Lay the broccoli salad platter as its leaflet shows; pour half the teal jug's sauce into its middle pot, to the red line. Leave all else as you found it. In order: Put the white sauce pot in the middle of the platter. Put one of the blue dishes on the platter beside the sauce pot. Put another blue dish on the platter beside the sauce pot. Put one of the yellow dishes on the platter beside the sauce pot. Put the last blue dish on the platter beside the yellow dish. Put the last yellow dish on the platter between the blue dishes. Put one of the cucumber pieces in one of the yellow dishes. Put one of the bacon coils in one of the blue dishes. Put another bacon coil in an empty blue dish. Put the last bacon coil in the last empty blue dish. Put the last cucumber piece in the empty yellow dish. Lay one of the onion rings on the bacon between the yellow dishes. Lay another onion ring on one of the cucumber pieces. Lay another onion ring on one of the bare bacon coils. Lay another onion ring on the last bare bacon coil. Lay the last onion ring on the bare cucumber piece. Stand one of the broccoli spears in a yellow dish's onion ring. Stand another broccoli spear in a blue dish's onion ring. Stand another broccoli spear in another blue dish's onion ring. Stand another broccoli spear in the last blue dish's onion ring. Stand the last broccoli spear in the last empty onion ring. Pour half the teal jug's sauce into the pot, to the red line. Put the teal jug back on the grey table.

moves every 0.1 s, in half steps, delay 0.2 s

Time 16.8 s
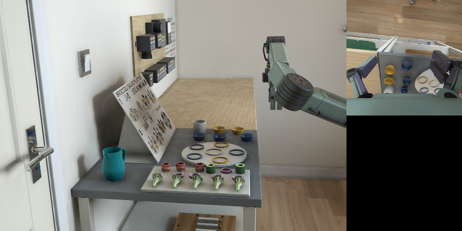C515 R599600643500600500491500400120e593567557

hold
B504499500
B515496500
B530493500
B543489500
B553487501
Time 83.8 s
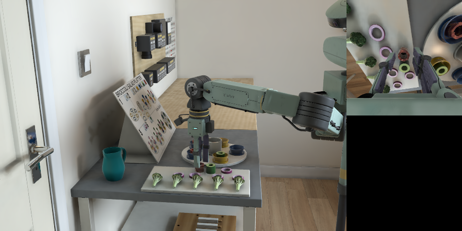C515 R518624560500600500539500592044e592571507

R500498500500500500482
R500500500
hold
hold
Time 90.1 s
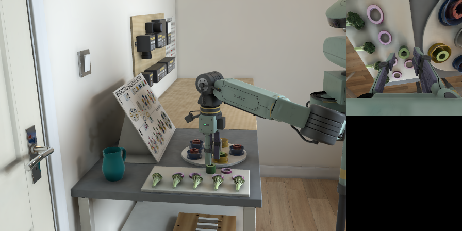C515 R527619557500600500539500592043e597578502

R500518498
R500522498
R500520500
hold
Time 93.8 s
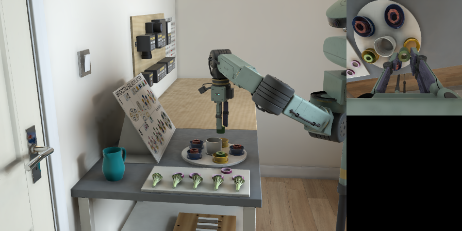C515 R543611617500600499538501592029e566566532

R503522503
hold
hold
hold
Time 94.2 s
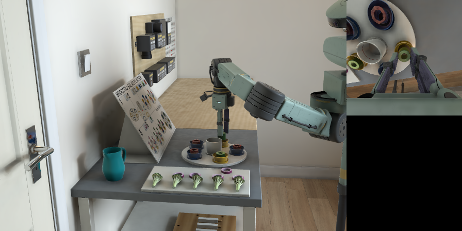C515 R544617620500600500539500592029e565568533

R498510499
R500522498
R500526500
R500522500
R500514500
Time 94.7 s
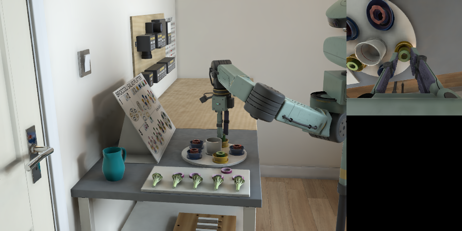C515 R544621620500600500538500592029e564570532

hold
hold
R500500500500500500511
hold
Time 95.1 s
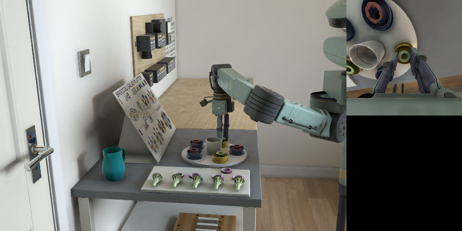C515 R544622620500600500539500592029e564570532

hold
hold
hold
hold
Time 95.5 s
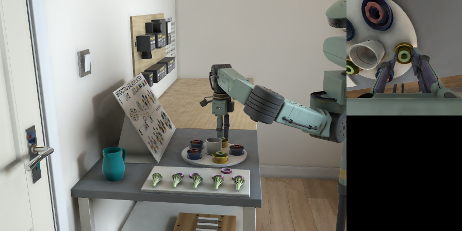C515 R544622620500600500539500592041e564571532

R500484500500500500507
R499466496500498500500
R498446476500494500500
R496438450500490498500
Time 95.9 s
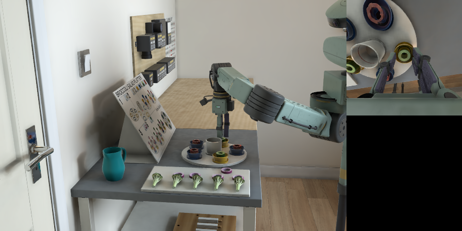C515 R544619619500600500538500592045e565569532

R493448419500486498500
R492468397498484500500
R491486383498484500500e564522425
R490496381500486500500
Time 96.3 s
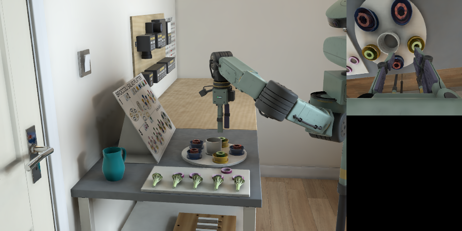C515 R543608603500600500529500596048e575567521

R491502383500486498500
R492506381498486499500e585502443
R491518383498484500500e589500450
R493532391498484500500
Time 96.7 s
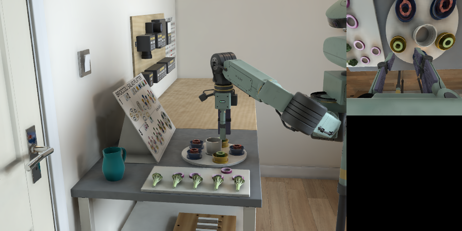C515 R541608578500600500519500598048e591572507

R493552411500484500500
R493564438498488500500e550506478
R498560466498492500500e537492489
R501540487498494500500
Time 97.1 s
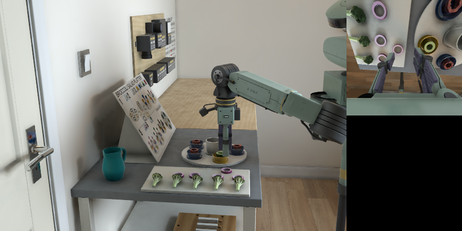C515 R540620557500600500507500600048e606576499

R500522498
hold
hold
hold
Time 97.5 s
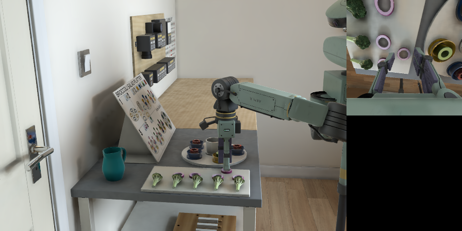C515 R540624557500600500505500600048e608576499

hold
R501508498
R503518497
R503522497
R501518498
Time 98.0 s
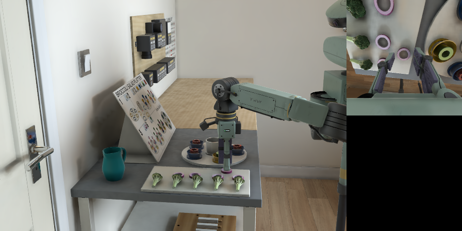C515 R540626556500600500505500600048e608577498

R500510498
R500504500
hold
R500500500500500500483
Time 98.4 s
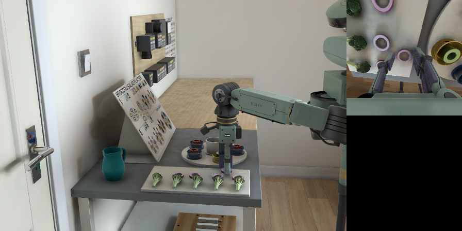C515 R540628556500600500505500600048e608578498

hold
hold
hold
hold
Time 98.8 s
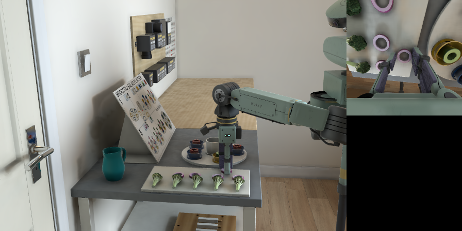C515 R540628556500600499505500600035e608578498

hold
hold
R500502500500500500496
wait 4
R500484502
R501466506
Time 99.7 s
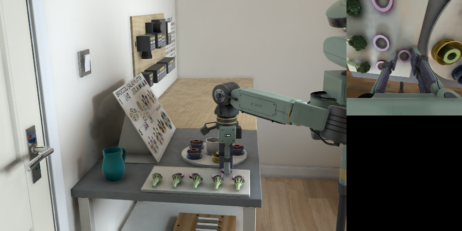C515 R540628556500600499505501600034e608578498

R507444521
R516432543
R528442576
R536464598
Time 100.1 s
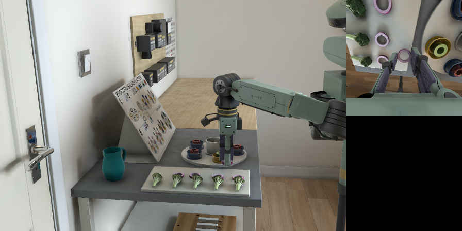C515 R543616563500600499505501600034e607572500

R540482610
R543494611e434492534
R539506604e428506534
R533516589e432510535
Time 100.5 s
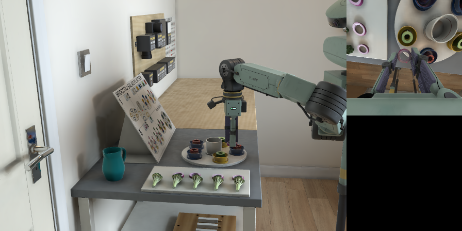C515 R551612586499600499505501600034e597565508

R523524562e443524522
R512526532504500499500e465526510
R505518513e486516501
hold
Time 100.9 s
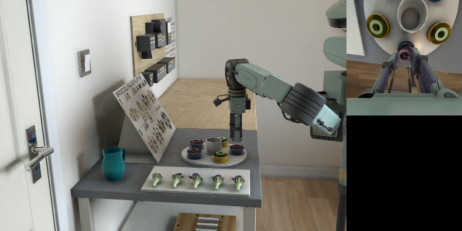C515 R555617597500600500505500600034e585568513

hold
hold
R500506498
R500512498
R500516498
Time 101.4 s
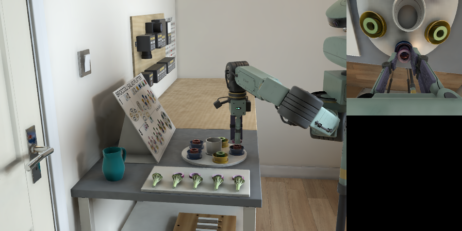C515 R555618598500600500505500600034e585569513

R498514500
hold
R500502500
hold
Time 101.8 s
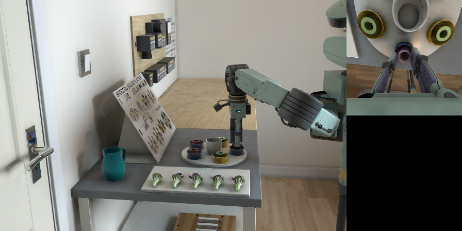C515 R555620597500600500505500600034e584570512

hold
R500500500500500500512
hold
hold
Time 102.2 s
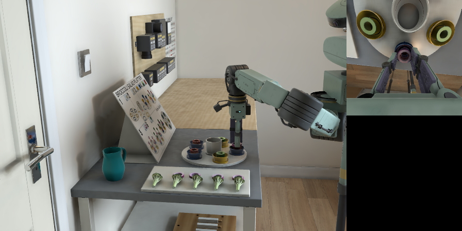C515 R555620597500600500505500600035e584570512

hold
hold
hold
R500484498500502500500
R498470490500508500500
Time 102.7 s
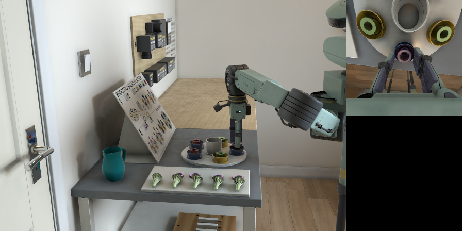C515 R555620597500600500505500600046e584570512

R493466463500520500500
R490472431500532500500
R485484403500540500500e561532453
R483494387498542499500e587512451
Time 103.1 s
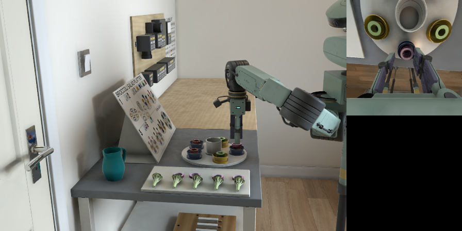C515 R554614590500600501519499598046e589573508

R484498382498542499500e597496458
R482500379498542500500e593500466
R482506379498546500500e586500473
R483514385498548500500e578498481
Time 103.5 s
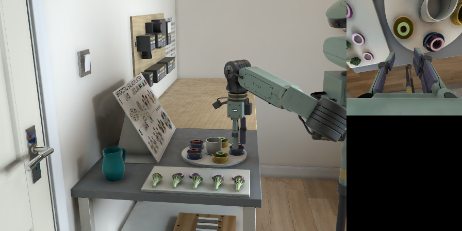C515 R551613568501600501545499589046e608575499

R485528401498546500500e562504485
R488542425498540500500e538522487
R491546453498530500500e525516492
R495538481498518500500e520496497
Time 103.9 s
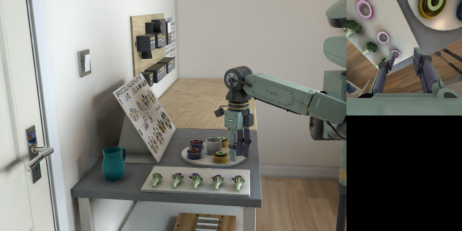C515 R548617545501600500572499570046e621577495

R499522496498508500500e511488502
R500508500e504494501
Re502498500
hold
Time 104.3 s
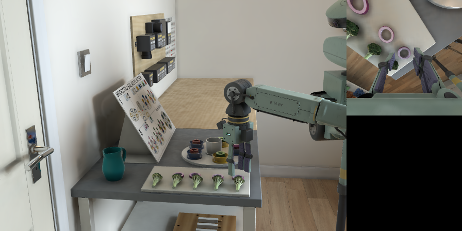C515 R547624541501600500580500561046e624577495

hold
R500508500
R500516500
R500520500
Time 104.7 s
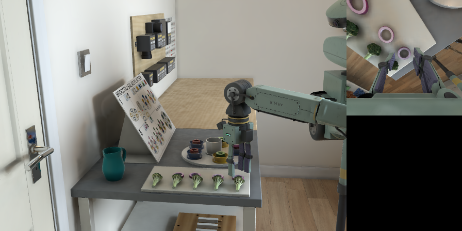C515 R547625541500600500579500561046e624577495

R500518500
R500512500
hold
hold
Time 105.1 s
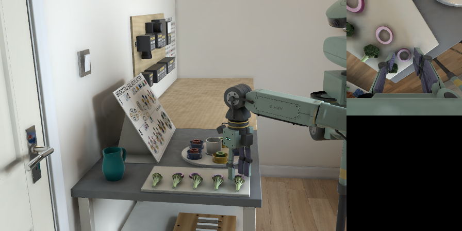C515 R547628541501600500579500561046e624578495

R500500500500502500485
hold
hold
hold
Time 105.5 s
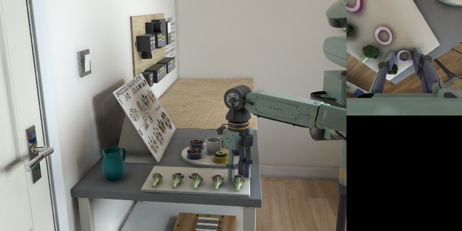C515 R547628541501600500580500560043e624578495

hold
hold
hold
R500500500500500500496
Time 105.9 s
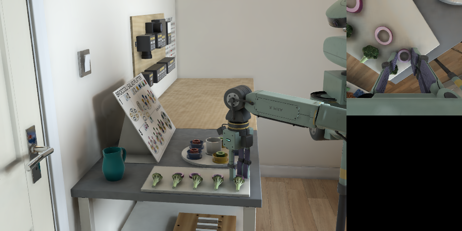C515 R547628541501600500580500560034e624578495

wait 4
R500486500
R499468504
R496446517
R492434537
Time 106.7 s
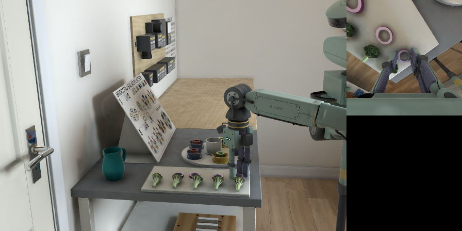C515 R547625541500600500580500560034e624577495

R485442565
R479460591
R474480607500500502500
R474494609e416486534
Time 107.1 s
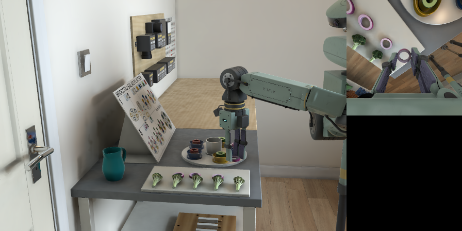C515 R544613554501600499580500560034e614568500

R477506602e411508531
R482516587e425508530
R489524556
R494524528
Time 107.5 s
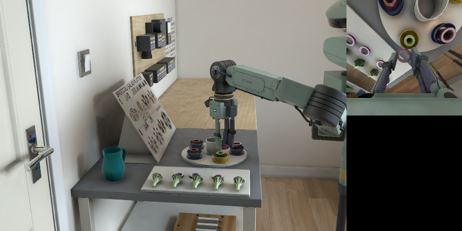C515 R539614576500600499580501560034e596566507

R496516511
hold
hold
hold
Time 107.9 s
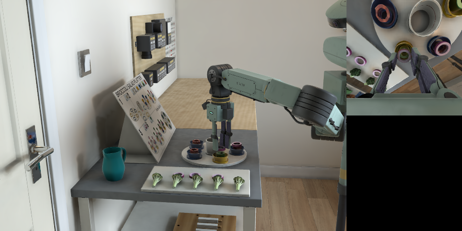C515 R538617580500600500580501560034e593567509

R500506498
R500512498
R500516500
R500514500
hold
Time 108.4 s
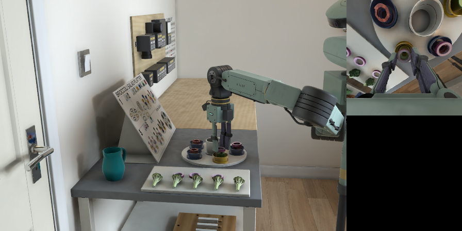C515 R538619580500600500580500560034e593568508

hold
hold
R500500500500500500512
hold
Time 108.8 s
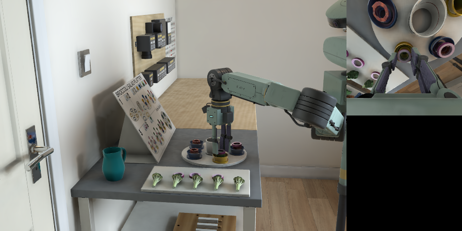C515 R538620580500600500580501560034e592568508

hold
hold
hold
hold
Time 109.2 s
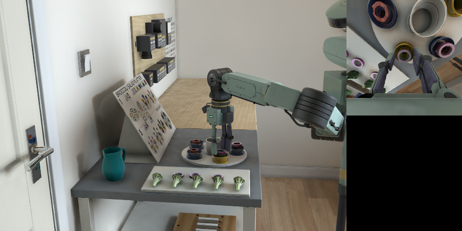C515 R538620580500600500580500560046e592568508

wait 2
R501484496
R499468486
R491464453
R484472415
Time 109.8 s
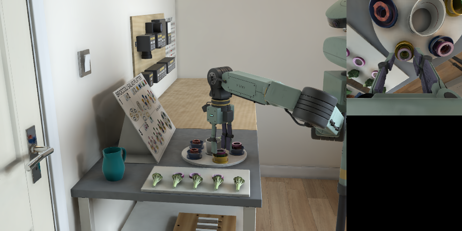C515 R538617578499600500580501560046e594567508

R480488390
R478504382
R480528392500500498500
R485546409
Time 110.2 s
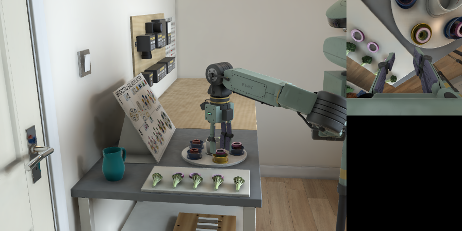C515 R534614554500600500580500560046e603572502

R489550445
R494542477
R499524496
hold
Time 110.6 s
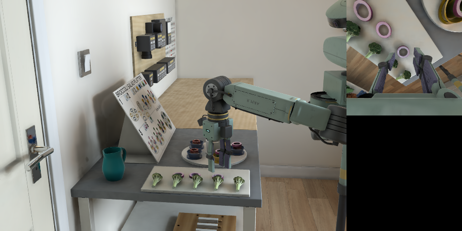C515 R532624544501600501580499560046e608579498

hold
hold
R498508500
R498516500
R498520500
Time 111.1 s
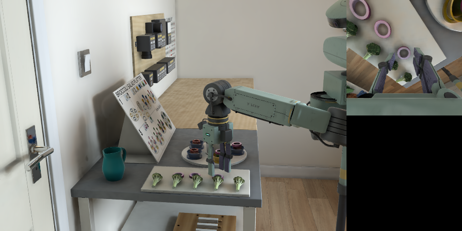C515 R532625544500600500580500560046e608579498

R498518500
hold
R500504500
hold
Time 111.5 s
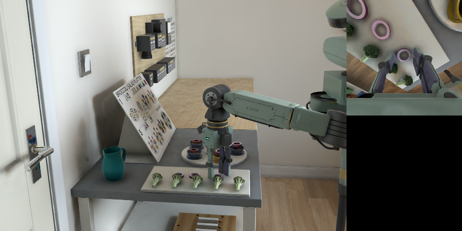C515 R532628544500600500580500560046e608581497

R500500500500500500485
R500500500
hold
hold
hold
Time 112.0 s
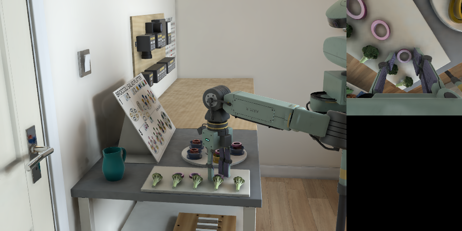C515 R532628544500600500580500560036e608581497

hold
R500500500500500500495
hold
hold
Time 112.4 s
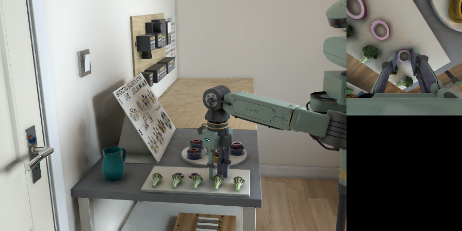C515 R532628544500600500580500560034e608581497

R500484502
R499462506
R495438524
R491426549
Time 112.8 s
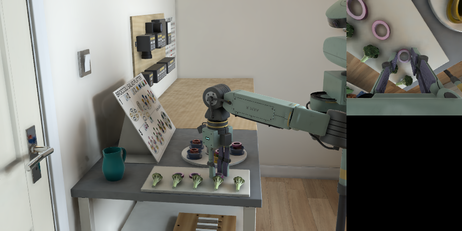C515 R531623545500600500580500560034e607579498

R486434581500500500500
R484456607
R481476620
R478490624
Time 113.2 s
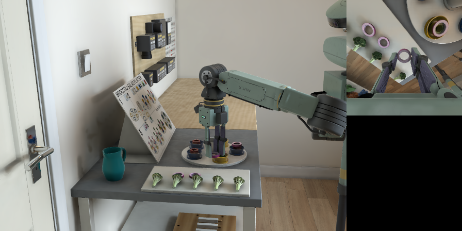C515 R529611560500600500580500560034e597570505

R478498622
R479500626
R481500626e414508570
R480504624e417516573
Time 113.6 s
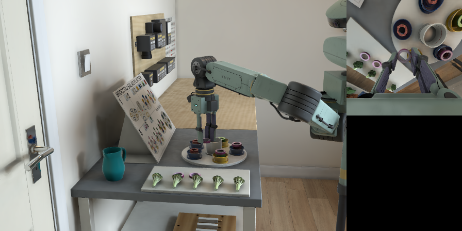C515 R523610591501600499580500560034e580564519

R480516614e432508576
R482526599
R489532564
R495534532
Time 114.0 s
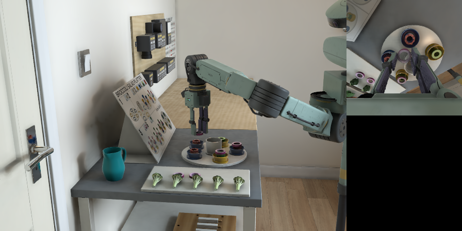C515 R519613614501600500580500560034e564566535

R498522509
hold
hold
hold
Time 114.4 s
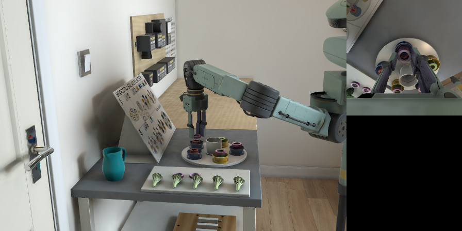C515 R519617616500600500580500560034e562568537

R501506498
R501512498
R501516498
R500514500
R500508500
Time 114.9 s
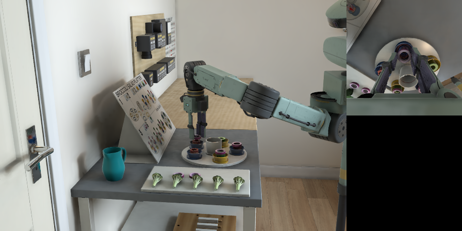C515 R519619615500600500580500560034e562569536

hold
R500500500
hold
R500500500500500500512
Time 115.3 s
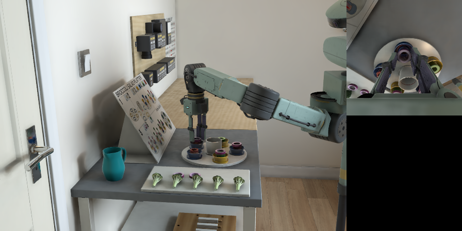C515 R519620615500600500580500560034e562569536

hold
hold
hold
hold
hold
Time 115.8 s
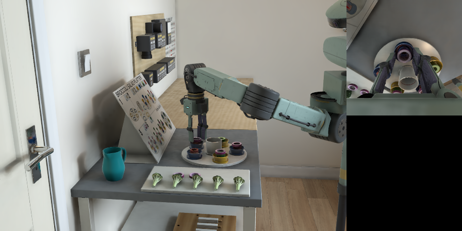C515 R519620615500600500580500560046e562569536

R500484500
R499468494500498500500
R496458466500496500503
R494458433500494500503
